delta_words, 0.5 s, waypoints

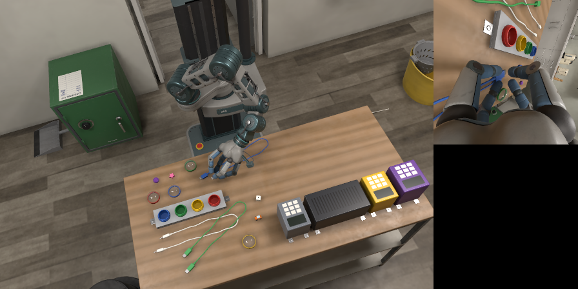R -158 1338 699, -63 63 -45, -77 -55 32, 24, tips 0 -23 157, 20 0 156, 0 20 156, -23 0 156. Base. Camera 2186, -10 84 53, 99 12 0

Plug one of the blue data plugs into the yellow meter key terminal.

R right 13 up 107 near 8 ccw 15 close 5t500503499i498500499m500497499r505500498 B500500500
